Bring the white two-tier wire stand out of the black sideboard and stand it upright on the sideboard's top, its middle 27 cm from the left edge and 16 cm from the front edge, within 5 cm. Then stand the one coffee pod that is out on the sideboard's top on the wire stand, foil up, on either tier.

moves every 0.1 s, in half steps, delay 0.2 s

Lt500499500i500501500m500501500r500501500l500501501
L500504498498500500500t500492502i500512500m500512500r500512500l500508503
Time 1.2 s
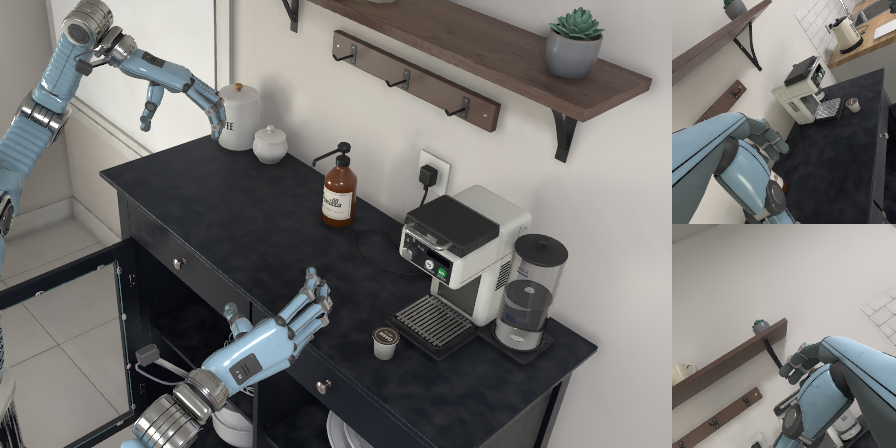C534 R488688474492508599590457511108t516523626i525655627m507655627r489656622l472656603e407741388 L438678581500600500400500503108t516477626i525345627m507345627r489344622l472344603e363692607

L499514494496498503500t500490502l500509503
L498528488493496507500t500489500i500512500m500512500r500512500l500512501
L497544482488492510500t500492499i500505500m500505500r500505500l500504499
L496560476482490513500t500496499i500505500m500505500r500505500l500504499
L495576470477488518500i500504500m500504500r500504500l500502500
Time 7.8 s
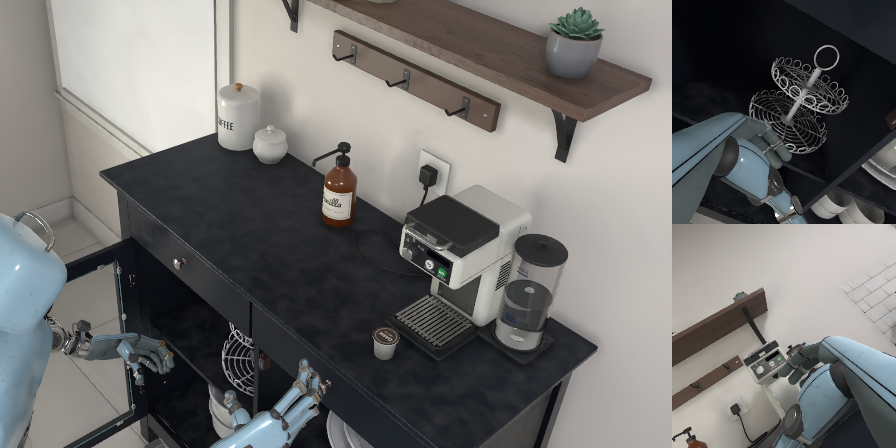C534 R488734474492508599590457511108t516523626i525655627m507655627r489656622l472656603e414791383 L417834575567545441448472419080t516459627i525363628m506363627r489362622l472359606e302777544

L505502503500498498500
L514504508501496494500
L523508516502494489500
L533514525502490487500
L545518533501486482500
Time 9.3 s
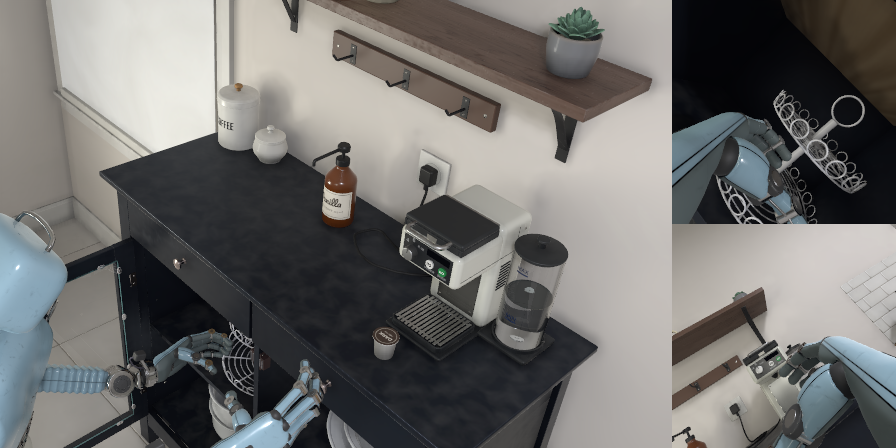C534 R489734474492508599590458511108t516523626i525655627m507655627r489656622l472656603e414791383 L453845602596507474474497404080t516459627i525363628m506363627r489362622l472359606e337811549

L547506559501482494500
L536502552500484498500
L528502542498486500500
L518500529
L511500518500494502500
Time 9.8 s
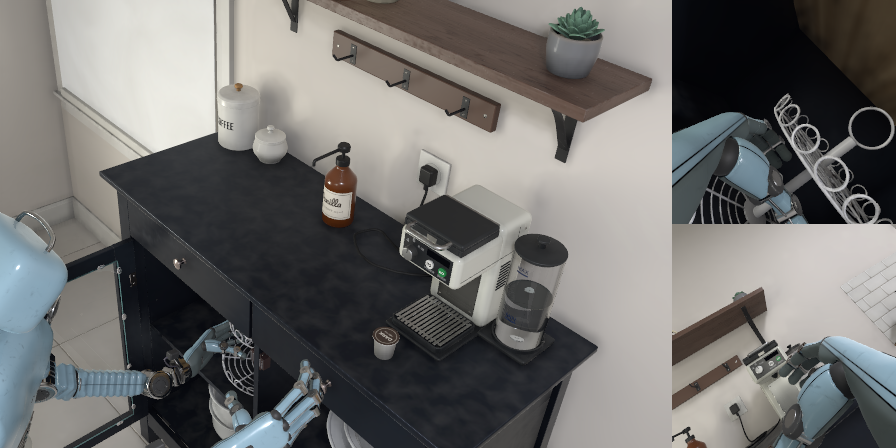C534 R489734474492508599590458511108t516523626i525655627m507655627r489656622l472656603e414791383 L466847618599499490490500401080t516459627i525363628m506363627r489362622l472359606e359818552

L504500509
L500500502
hold
L500500500
hold
L507500503
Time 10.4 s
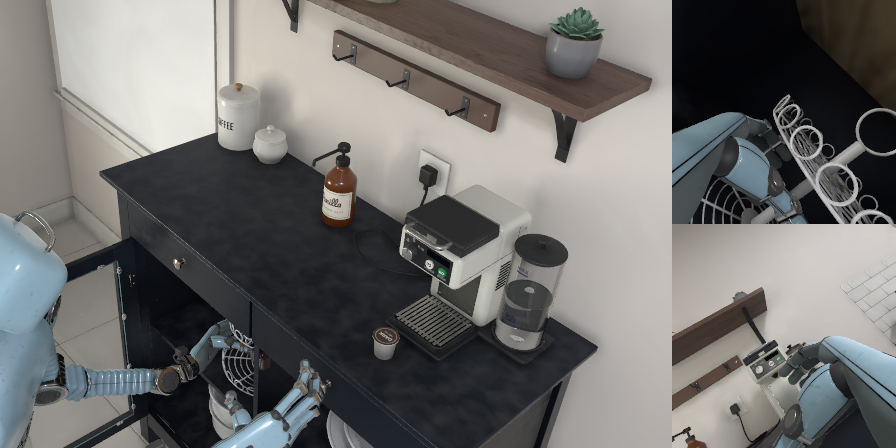C534 R489734474492508599590458511108t516523626i525655627m507655627r489656622l472656603e414791383 L468847622600500493493500400080t516459627i525363628m506363627r489362622l472359606e364819552

L515498505
L528498509
L539500513
L552500517
L560500518
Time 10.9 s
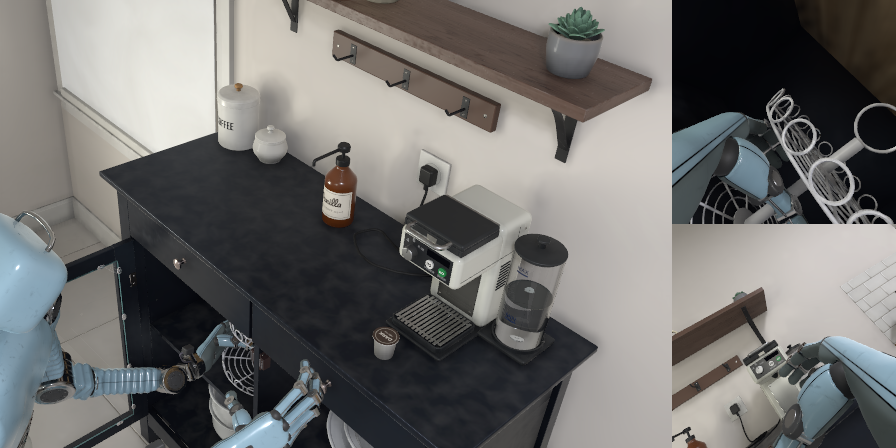C534 R489734474492508599590458511108t516523626i525655627m507655627r489656622l472656603e414791383 L473847624600500493493500400080t516459627i525363628m506363627r489362622l472359606e368819553

L562498517
L560500518
L556500516
L552500515
L543498513
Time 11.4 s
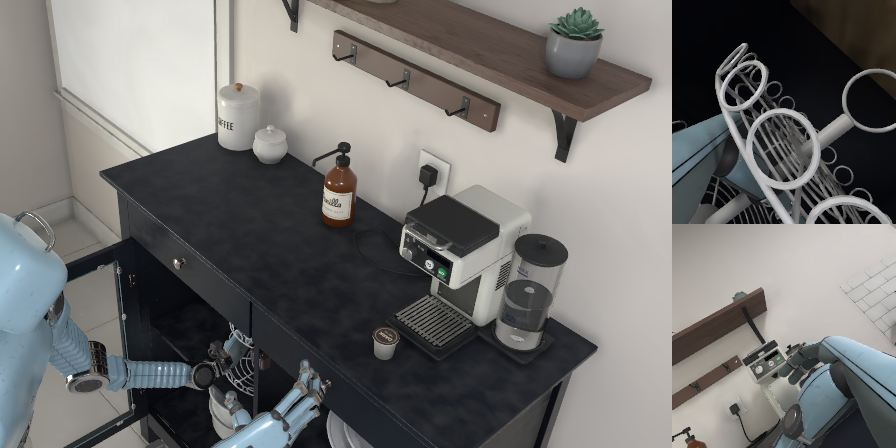C534 R489734474492508599590458511108t516523626i525655627m507655627r489656622l472656603e414791383 L490847629600500493493500400080t516459627i525363628m506363627r489362622l472359606e385817559

L534500508
L523500506
L513498506
L506500501
hold
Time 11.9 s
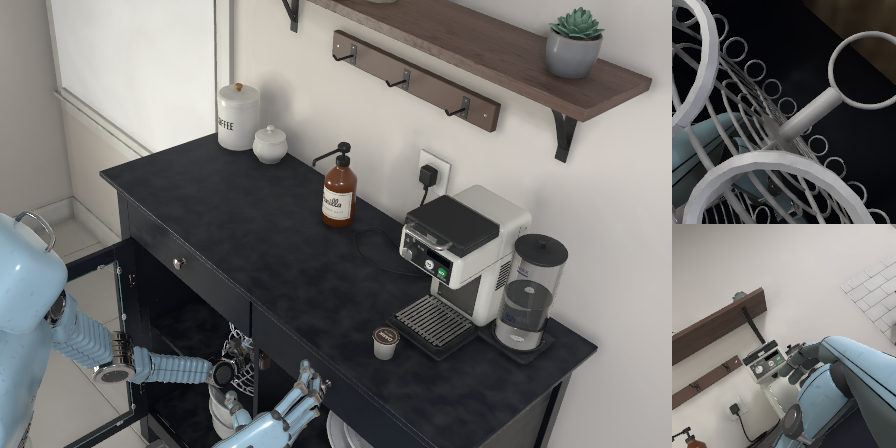C534 R489734474492508599590458511108t516523626i525655627m507655627r489656622l472656603e414791383 L499847631600500493493500400080t516459627i525363628m506363627r489362622l472359606e399812563

hold
hold
Li500514501m500514500r500514501l498504501
Li503515501m501514500r499514501l497513506
Li504515501m501514499r498514501l497513505
Li501514500m499513498r497514500l497513505
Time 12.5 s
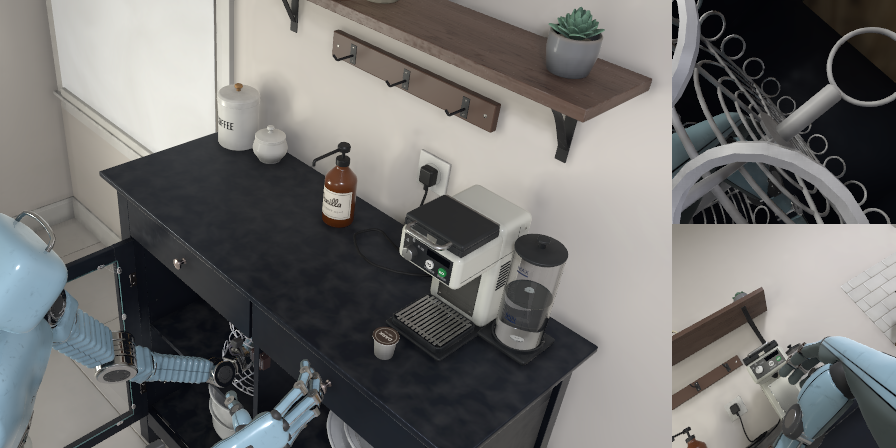C534 R489734474492508599590458511108t516523626i525655627m507655627r489656622l472656603e414791383 L500847632600500493493500400073t516459627i525370628m506369627r489369623l471361607e400812563

Li498514499m498513498r497514499l498513503
Li497513498m498513497r498513499l499513503
Li498513498m499513497r500513498l500513502
Li498513497m500512496r501513497l501513501
Li498513496m500512495r502512496l502513500
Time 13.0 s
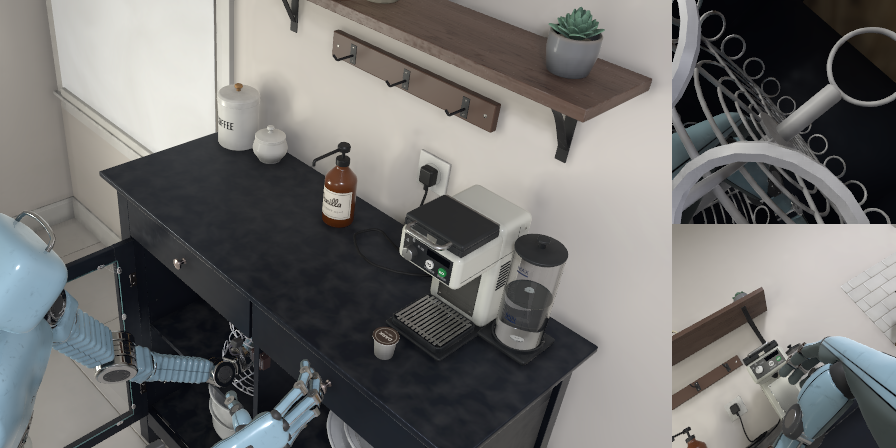C534 R489734474492508599590458511108t516523626i525655627m507655627r489656622l472656603e414791383 L500847631600500493493500400052t516459627i525392627m505390624r485390623l468383614e400812563

Li498512496m500511495r502512496l503512500
Li499512495m500511494r502511495l504511499
Li499512495m500511494r501511495l504511498
Li499511494m500510493r501511494l504511498
Li498511494m500510493r501510494l504511497
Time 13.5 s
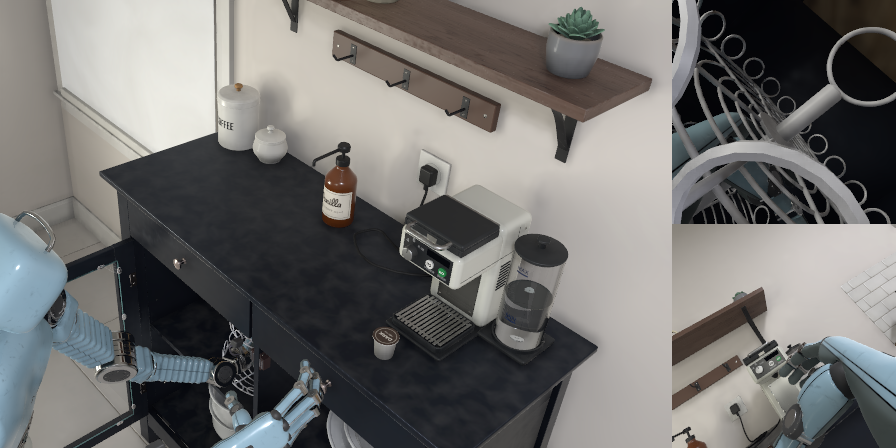C534 R489734474492508599590458511108t516523626i525655627m507655627r489656622l472656603e414791383 L500847631600500493493500400033t516459627i523411621m505409616r488409616l471402614e400812563

L500498500i498510493m500509493r501510493l504510496
L500496500i498510493m499508492r501509493l504510496
L500496500i499509492m500508492r501509493l504510495
L498494500i499509492m501507492r501508492l504510495
L498494500i500508492m501507492r501508492l504509494
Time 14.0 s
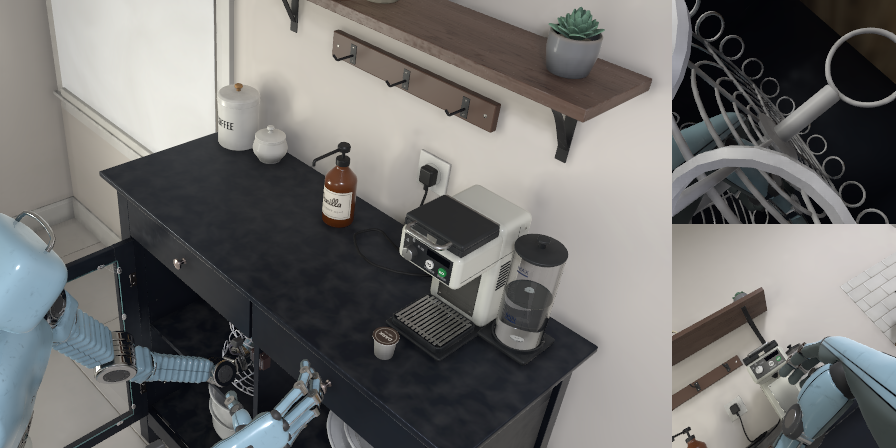C534 R489734474492508599590458511108t516523626i525655627m507655627r489656622l472656603e414791383 L500847632600500493493500400017t516459627i520428611m505423605r489425606l477419609e400812563

L500492500i500508491m501506491r501507492l504509494
L500490500i500508491m500506491r501506492l504508493
L498488500i499507491m500505491r501506491l504508493
L498484500i499507491m500504491r500505491l504507493
L496480499i499507491m500504491r500505491l504507492
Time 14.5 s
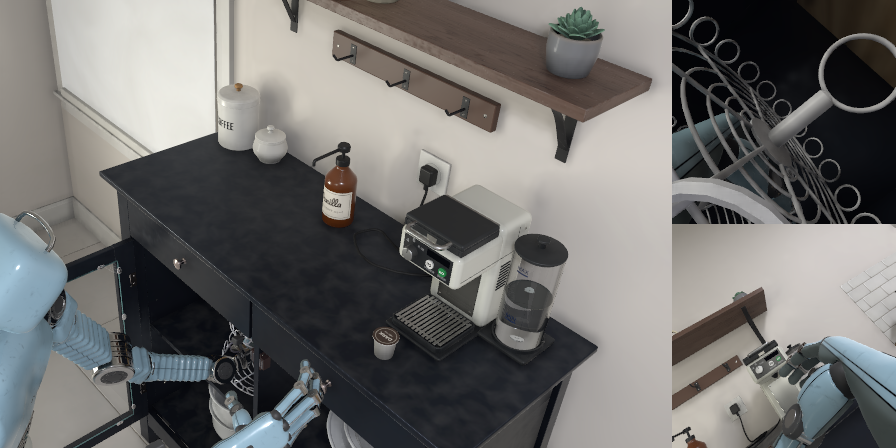C534 R489734474492508599590458511108t516523626i525655627m507655627r489656622l472656603e414791383 L500845632600500493493500400011t516462627i520435604m506433591r491437593l480433600e398812562

L491476496500502500500m500503491r500504491l504506492
L476476490i499507491m500503491r500504491l504506492
L461478487500504500500m500502491r500503491l504505492
L443482480500506500500m500502492r500503491l504505491
L431486476500508500500m500500494r500502491l504505491
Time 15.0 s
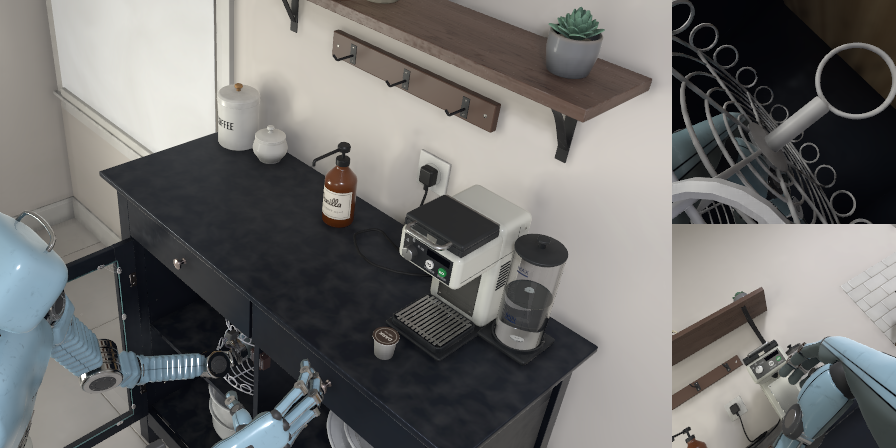C534 R489734474492508599590458511108t516523626i525655627m507655627r489656622l472656603e414791383 L496840630600500492492500400009t516463627i520435603m506439578r491444579l482444589e392816559

L420494472500508500500m501499494r500501492l503504491
L415498469502508500500r499499494l503502492
L415498467502510502500r499498496l503501493
L415498467500510502500r499497497l502500494
L414498465500508500500m500499498r499497497l502499495
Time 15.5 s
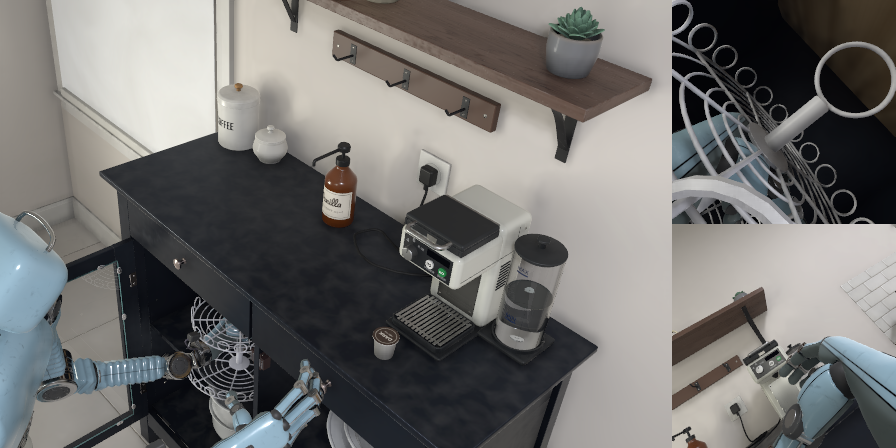C534 R489734474492508599590458511108t516523626i525655627m507655627r489656622l472656603e414791383 L475839622599500485485500401010t516463627i520435602m506438571r492445567l483450576e368819554

L414492465500508500500i499507492l502500494
L416490462l502500494
L415488458l502500494
L416486454500500500500l502499494
L416482452500498500500
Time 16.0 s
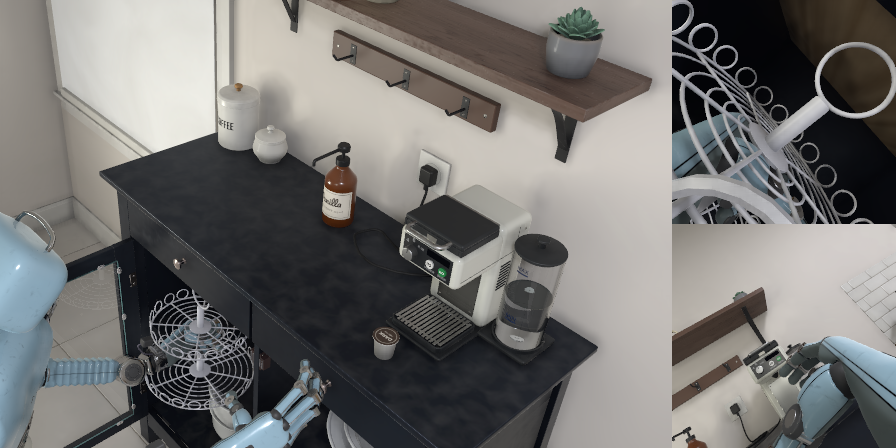C534 R489734474492508599590457511108t516523626i525655627m507655627r489656622l472656603e414791383 L451837612598500480480499402010t516463627i520436602m506437570r491442563l482450569e342813551

L418480452502496500500l502497496
L421476455502494500500l502497497
L424468461500492502500
L426458465500490502500e440448460
L430450470500488500500e441440478
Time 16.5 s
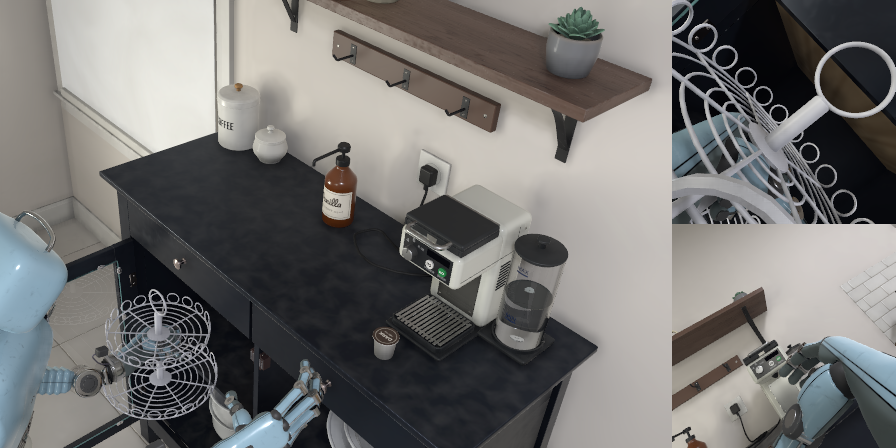C534 R489734474492508599590458511108t516523626i525655627m507655627r489656622l472656603e414791383 L429832599599499485485500401010t516464627i520436601m506437570r491442563l482447564e322804538

L435446477500486500500e443436486
L440442480500484500500e451438487
L442444482500486500500e455436488
L451452487500488502500e466444492
L461460489500490502500e473452497
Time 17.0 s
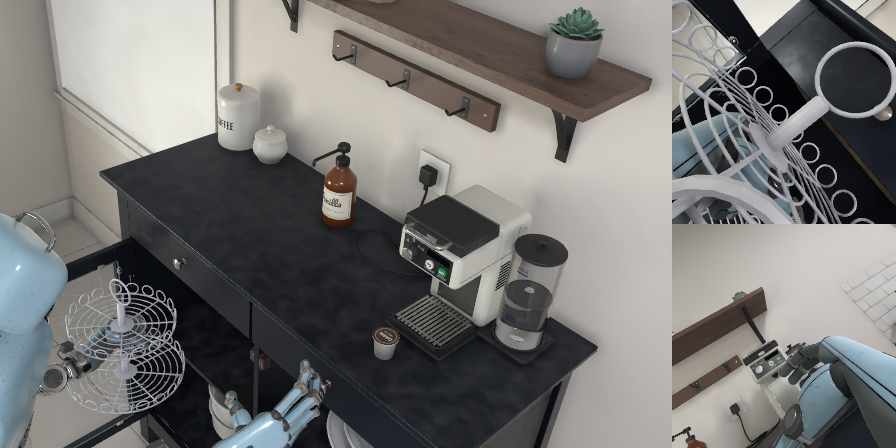C534 R489734474492508599590458511108t516523626i525655627m507655627r489656622l472656603e414791383 L411817593600499499499500400011t516464627i520436601m506437570r491442563l482447563e307788530

L472472493500492500500l500498497e483466505
L483484495l499498497e487476508
L491492497500498502500e493486505
Ll499498498e500496502
Ll500498497
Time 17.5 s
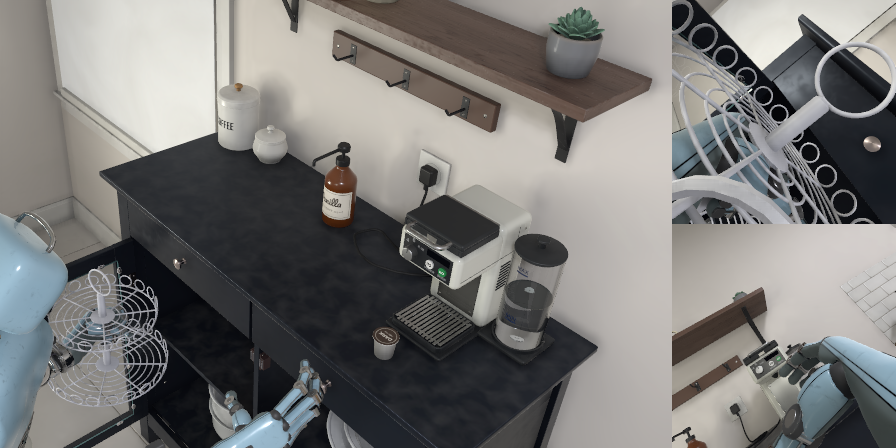C534 R489734474492508599590458511108t516523626i525655627m507655627r489656622l472656603e414791383 L403810590600499506506500400011t516464627i520436601m506437570r491442563l480446561e300777529

Ll501497497
hold
hold
R498496500 L500496500
R498490500 L500490500
